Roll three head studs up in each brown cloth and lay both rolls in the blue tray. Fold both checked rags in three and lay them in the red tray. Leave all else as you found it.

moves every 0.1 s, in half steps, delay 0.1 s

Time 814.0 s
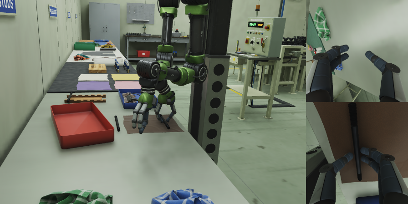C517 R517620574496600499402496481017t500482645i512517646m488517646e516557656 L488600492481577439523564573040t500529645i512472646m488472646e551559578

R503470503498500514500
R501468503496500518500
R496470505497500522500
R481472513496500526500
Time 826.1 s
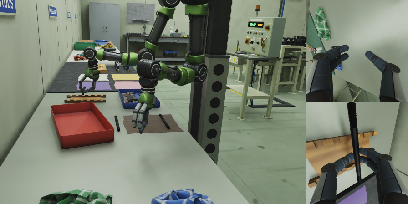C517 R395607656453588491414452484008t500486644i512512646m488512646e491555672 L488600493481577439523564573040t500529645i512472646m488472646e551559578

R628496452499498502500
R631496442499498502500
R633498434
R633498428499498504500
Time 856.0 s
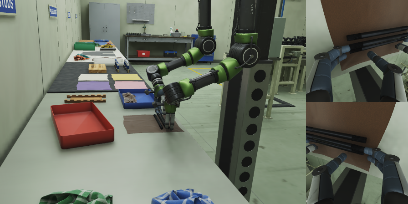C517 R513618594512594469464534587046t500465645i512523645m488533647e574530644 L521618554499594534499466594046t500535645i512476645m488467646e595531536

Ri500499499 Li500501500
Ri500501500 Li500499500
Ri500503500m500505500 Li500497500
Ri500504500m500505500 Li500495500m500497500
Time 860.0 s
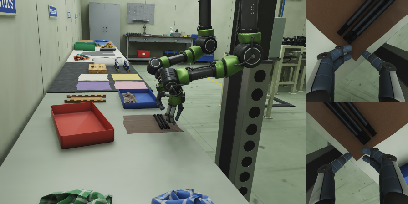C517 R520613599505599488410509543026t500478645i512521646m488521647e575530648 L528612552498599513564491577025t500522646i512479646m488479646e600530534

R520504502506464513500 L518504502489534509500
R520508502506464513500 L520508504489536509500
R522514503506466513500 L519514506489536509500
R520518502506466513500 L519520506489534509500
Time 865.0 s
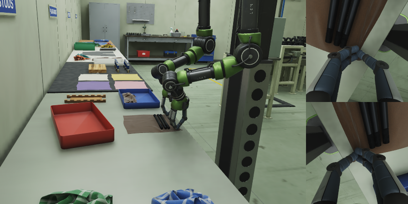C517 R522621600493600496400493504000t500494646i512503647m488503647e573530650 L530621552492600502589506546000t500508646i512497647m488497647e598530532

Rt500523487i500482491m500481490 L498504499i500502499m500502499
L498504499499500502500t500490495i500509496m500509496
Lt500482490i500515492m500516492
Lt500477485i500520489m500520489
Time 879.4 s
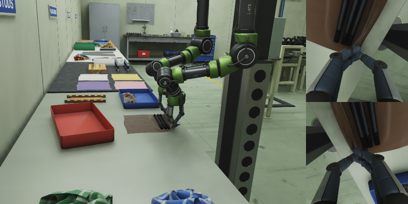C517 R518616598500600496400500504000t500496644i512499646m488499646e568531646 L527615552498600504589500546000t500503644i512500646m488500646e594531533

R500498500
hold
hold
R498498499497500501500 L498496499
R496496501 L495494496502500501500
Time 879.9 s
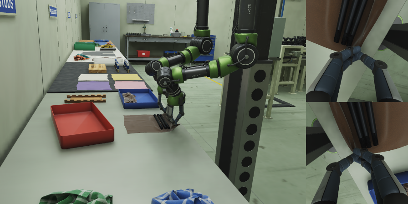C517 R517615598500600495400500504000t500496644i512499646m488499646e568531646 L527615552498600504589500546000t500503644i512500646m488500646e594531533

R489492501496500501500 L491492495503500503500
R485490499496500501500 L487492494505500504500
R482492498494500500500 L485492495
R482494498 L482494496506500502500
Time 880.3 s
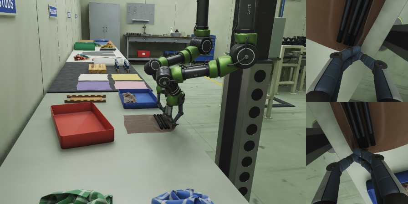C517 R515614598499600493400500504000t500496644i512499646m488499646e568531646 L526614551497600506589500546000t500503644i512500646m488500646e594531533

R482496498496500499500 L480496496
R480498498 L480498496
R480500496499500497500 L480500496501500498500
R478502495t500498502i500505501m500505501 L480502496501500498500
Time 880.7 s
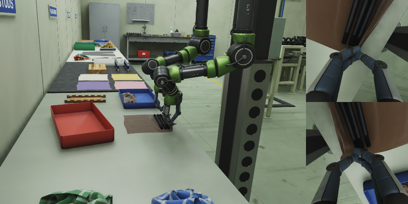C517 R512614598500600491400501504000t500496644i512499646m488499646e565531644 L522614550496600508589499546000t500503644i512500646m488500646e590531533

R480504496499502497500 L480504496501500496500
R480504496499500496500t500499501 L480506496
R482508496499500496500t500501499i500500499m500500499 L482506496501500496500
R482508496499500496500 L485508495503500497500
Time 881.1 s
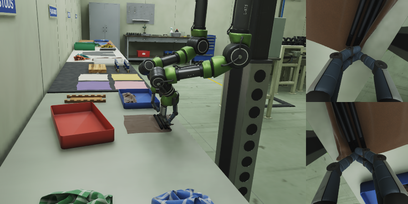C517 R508615597502600491400503505000t500495645i512504647m488504647e561531641 L519615550498600509589497546000t500503644i512500646m488500646e586531534

R484510497499500496500 L487508496503500497500
R488508498t500502500 L489508496
R494504498501500498500i500498499m500499499 L494506500501500498500
R498502499m500499500 L496502501
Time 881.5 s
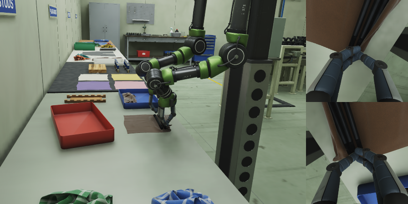C517 R506616596504599490400505505000t500496645i512504646m488504646e558531640 L517616549500599510589495546000t500503644i512500646m488500646e583531534

Rt500501500i500499500 L500500500
Rm500499500
Rt500500499
Rt500499500i500499500
hold
Rt500501499i500499499
Rt500501499
Rt500501500
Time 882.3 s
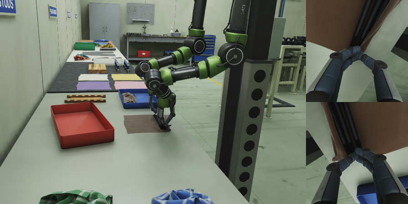C517 R506616596505599491400505505000t500496645i512504647m488504647e558531639 L517616549500599510589495546000t500503644i512500646m488500646e582531534

Rt500502499i500499499m500499499
hold
Rt500501500
Rt500502500i500498500m500498500
Rm500498499
Rt500501500m500499500
Rt500500499i500499500
Rt500499500
Rt500500499
Rt500501499i500499499
hold
Rt500502500i500499499m500499499
Ri500498499m500498499
hold
Ri500499500m500499500
hold
Rt500501500
Rm500499500
Rt500500499i500499500
Rt500500499
hold
Rt500501500i500499499m500499499
Rt500502500
hold
hold
Rt500501500
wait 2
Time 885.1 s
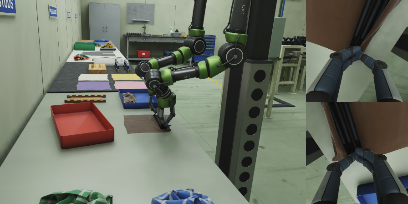C517 R506616596505599491400505505000t500495645i512504647m488504647e558531639 L517616549500599510589495546000t500503644i512500646m488500646e582531534

Rm500499500
hold
Ri500499500
Rt500500499
hold
hold
Rt500501500i500499499m500499499
Rt500502500i500499499
hold
hold
hold
Rt500501500
hold
hold
Rt500500499
Ri500499500
hold
Rt500502499i500498499m500498499
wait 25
R506496502501502504500m500499500
R510494501503504511500t500492501i500508501m500508501
R518490502504506520500t500481502i500517501m500517501
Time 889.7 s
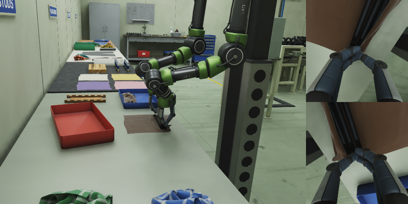C517 R506616596504599491400505505000t500495645i512504646m488504646e558531640 L517616549500599510589495546000t500503644i512500646m488500646e582531534

R525486502504508527500t500470501i500529500m500529500
R531486502505510531500t500476500
R533488502504512533500t500485499i500517500m500517500
R535492501506512534500m500508500
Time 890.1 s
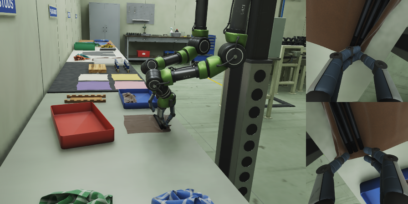C517 R509614597490599494401490509046t500467646i512530647m488530647e569531646 L517616549500599510589495546000t500503644i512500646m488500646e582531534

R540496501506512532500i500504500
R544498500506512532500
R547500497505512529500
R545504498505512529500
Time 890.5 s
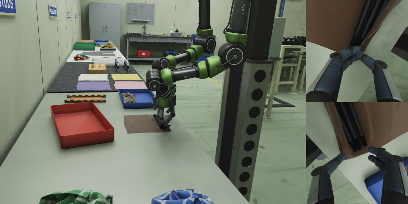C517 R514614597474597498404475514055t500463646i512535647m488535647e575530653 L517616549500599510589495546000t500503644i512500646m488500646e582531534

R537506497506512525500
R524510497504508518500
R515514499
R508516501501502504500
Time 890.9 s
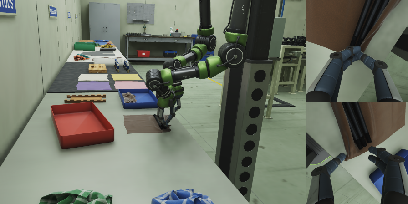C517 R520615596460592504410460519055t500463646i512536647m488535647e577528661 L517616549500599510589495546000t500503644i512500646m488500646e582531534

R504516501
hold
hold
hold
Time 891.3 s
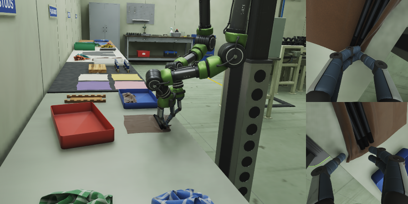C517 R520617596459591504411459520055t500463646i512536647m488535647e576528661 L517616549500599510589495546000t500503644i512500646m488500646e582531534

hold
R498502499
R494502498
R489502496
R485502495
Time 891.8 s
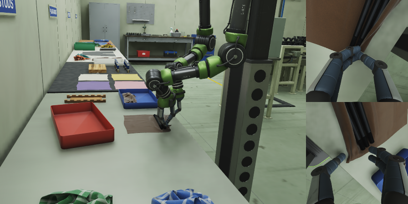C517 R520617596459591504411459520055t500463646i512536647m488535647e576528660 L517616549500599510589495546000t500503644i512500646m488500646e582531534

R481502494t500499500
R477502494
R477500494
R476500496
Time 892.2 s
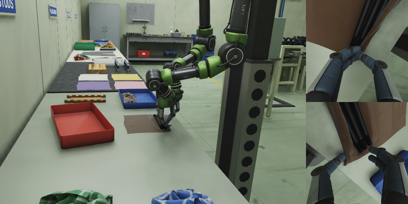C517 R517617595460591504411460520055t500464645i512536647m488535647e575529659 L517616549500599510589495546000t500503644i512500646m488500646e582531534

R476500496
R478500497t500499500
R480496496
R482494496
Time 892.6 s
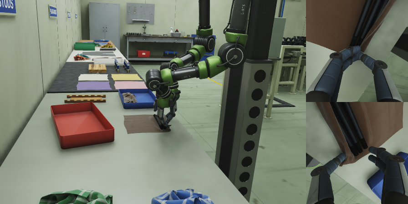C517 R513617595460591504411460520055t500463645i512536647m488535647e574529655 L517616549500599510589495546000t500503644i512500646m488500646e582531534

R482488496t500499500
R482484496
R483480494t500501500
R485480495t500501500
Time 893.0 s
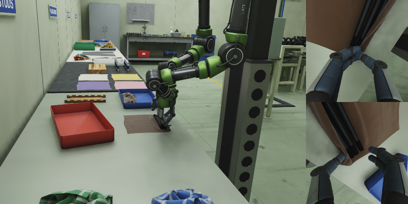C517 R510616594459591504411460520056t500462645i512536647m488535647e573530654 L517616549500599510589495546000t500503644i512500646m488500646e582531534

R484484497
R484488497
R482494496
R480496496
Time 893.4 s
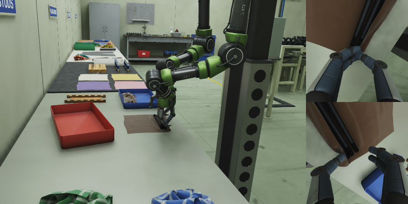C517 R507614593459591504411459520055t500463645i512536647m488535647e573530653 L517616549500599510589495546000t500503644i512500646m488500646e582531534

R482498496
R484498497
hold
hold
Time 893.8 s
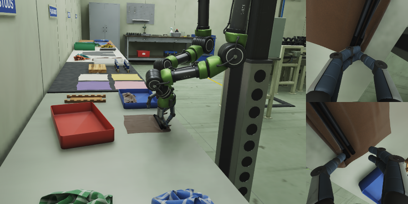C517 R504613593459591504411459520055t500463645i512536647m488535647e571530651 L517616549500599510589495546000t500503644i512500646m488500646e582531534

hold
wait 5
R502502501
hold
R502504501
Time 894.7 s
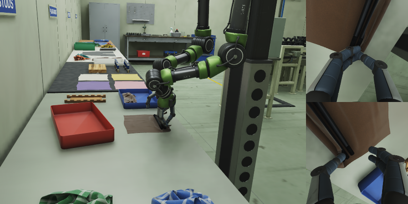C517 R504613593459591504411459520055t500463645i512536647m488535647e571530651 L517616549500599510589495546000t500503644i512500646m488500646e582531534

hold
R500504500
R498502499
R494502498
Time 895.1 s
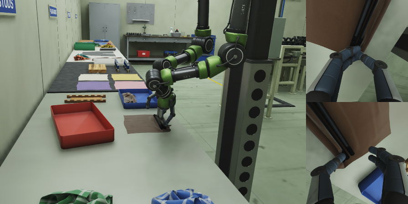C517 R504614593459591504411459520055t500463645i512536647m488535647e571530650 L517616549500599510589495546000t500503644i512500646m488500646e582531534

R490502499
R488504498
R488504498
R488502498t500499501
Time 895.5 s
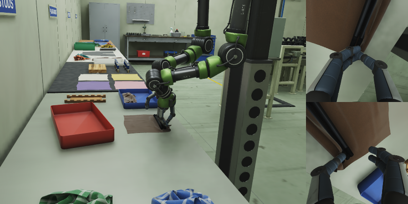C517 R502614592460591504411460520055t500464645i512536647m488535647e570530649 L517616549500599510589495546000t500503644i512500646m488500646e582531534

R487502500
R487502500
R487502500
R487502500t500498500
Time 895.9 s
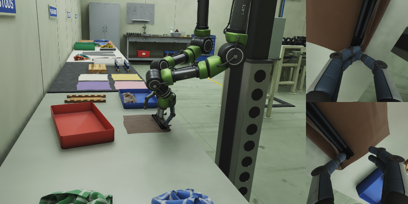C517 R500614592460591504411460520054t500464646i512536647m488535647e569531648 L517616549500599510589495546000t500503644i512500646m488500646e582531534

R485502499
R487502500
Rt500498500
R496502501
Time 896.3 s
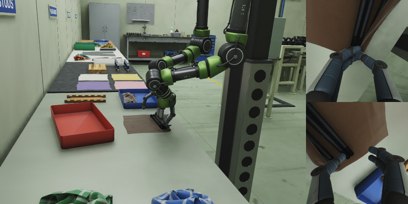C517 R498614592460591504411460520055t500463645i512536647m488535647e567531647 L517616549500599510589495546000t500503644i512500646m488500646e582531534

hold
hold
hold
hold
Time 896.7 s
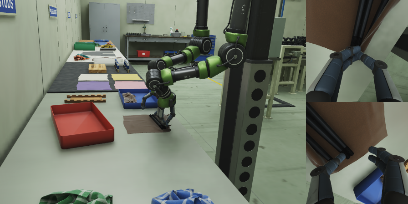C517 R497614592460591504411460520056t500463645i512536647m488535647e567531646 L517616549500599510589495546000t500503644i512500646m488500646e582531534

R506494502
R512490502
R522488503
R532488504499502502500t500501500
R540492507
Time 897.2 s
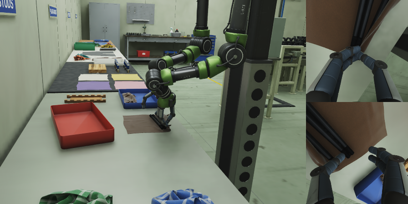C517 R498613592460591504411460520057t500462645i512536647m488535647e568531647 L516616549500599510589495546000t500503644i512500646m488500646e582531534

R544494508
R545500511
R543504510
R537514510
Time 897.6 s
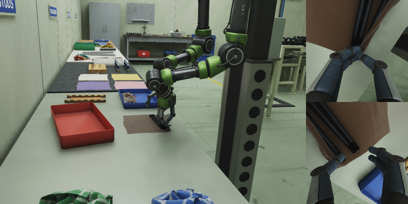C517 R505612593459591504411459521056t500463645i512536647m488535647e572530652 L517616549500599510589495546000t500503644i512500646m488500646e582531534

R529520508
R520522504
R510518501
R502512501
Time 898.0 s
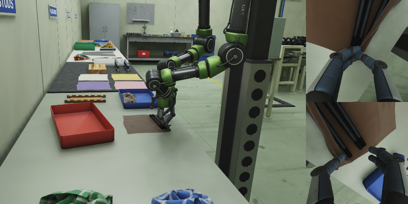C517 R509615594459591504411459521056t500463645i512536647m488535647e574529654 L517616549500599510589495546000t500503644i512500646m488500646e582531534

R494506498
R488502498
R482500496
R477500494
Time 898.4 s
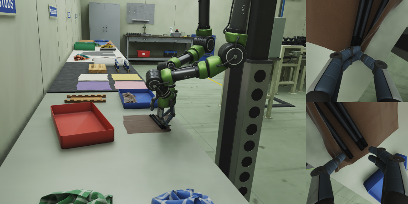C517 R509616594459591504411459521056t500463645i512536647m488535647e573530654 L517616549500599510589495546000t500503644i512500646m488500646e582531534

R471500492
R471500492
R475498494
hold
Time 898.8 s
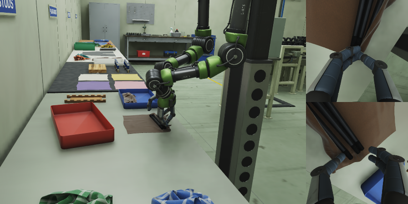C517 R504617593459591504411459521056t500463645i512536647m488535647e570530650 L517616549500599510589495546000t500503644i512500646m488500646e582531534

hold
hold
R500500500t500501500
hold
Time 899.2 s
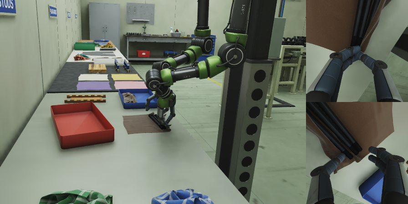C517 R503616592459591504411459521056t500462645i512536647m488535647e570530649 L517616549500599510589495546000t500503644i512500646m488500646e582531534

hold
hold
R504496501t500505500i500496500m500495500
R508492503t500512500i500488500m500488500
